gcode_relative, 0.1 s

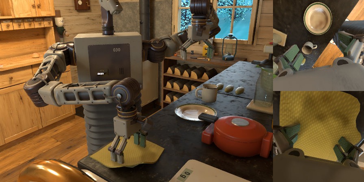R 615 52 904, -1 1 -100, 72 -70 -1, 112. L 288 398 1153, 0 0 -100, 0 -100 0, 112. Camera 1309 7 1383, -94 10 -34, 12 99 -3

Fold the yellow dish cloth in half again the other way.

T1 G91 G1 X2.0 Y-0.8 Z0.0 A0.0 B0.0 C0.0 S111.0
